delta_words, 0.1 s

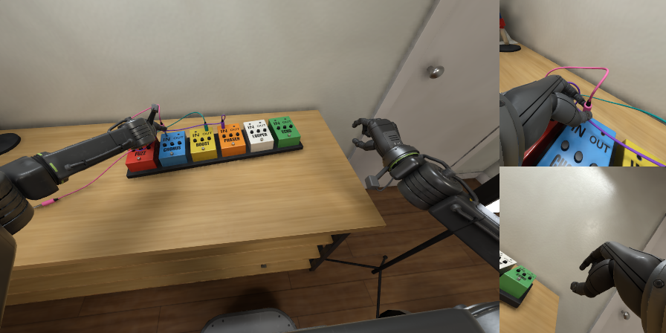R 279 333 404, -16 61 78, -13 -79 60, 15, tips 13 20 104, 13 59 105, 5 36 62, -8 34 55, -18 33 50. L -319 446 575, 35 66 66, 89 -2 -46, 2, tips 12 -28 104, 13 -49 105, 6 -37 53, -9 -35 47, -18 -35 43. Base. Head -6 49. Camera 558, 0 76 65, 100 0 0

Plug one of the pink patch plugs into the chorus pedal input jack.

R right 0 close 1i500500500m500500500r500500500l500500500 L down 2 close 2t503477490i505523489m500500500r500500500l500500500 B500500500 E499500
